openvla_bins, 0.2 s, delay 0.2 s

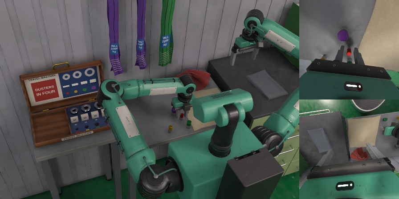R 431 -185 1578, -3 71 70, -91 27 -30, 110. L 161 81 1710, -3 72 70, 94 -21 26, 32. Base. Camera 1282, 3 -71 -70

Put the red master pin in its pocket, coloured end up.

128 128 128 128 128 128 255 128 128 128 128 128 128 0 128 128 128
